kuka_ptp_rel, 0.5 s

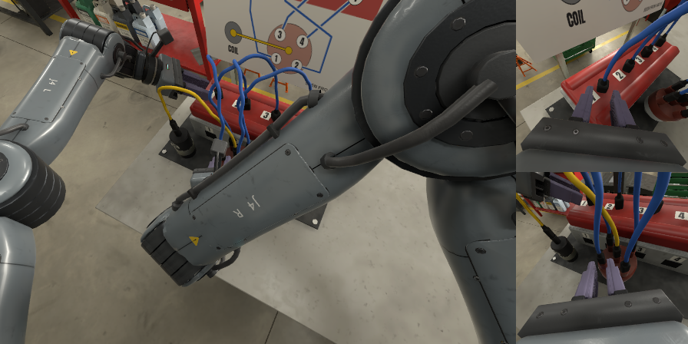R joints 128 -15 -122 113 -73 -21 43, 488 29 159, 79 -8 -61, -10 -99 0, 20. L joints 93 10 -106 30 -47 58 -131, 718 51 173, 6 -79 -61, -100 -7 0, 33. Torso joints 403. Base. Head -10 64. Camera 221 -11 635, 43 -8 -90, -17 -98 0

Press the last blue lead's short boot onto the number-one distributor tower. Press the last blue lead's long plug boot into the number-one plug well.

R: PTP_REL {A1 2.97, A2 6.92, A3 7.90, A4 5.85, A5 5.51, A6 4.38, A7 -7.08}
R: GRIP(59.9)
L: PTP_REL {A1 4.57, A2 -0.20, A3 -6.36, A4 -6.31, A5 1.70, A6 5.60, A7 0.09}
L: GRIP(59.9)
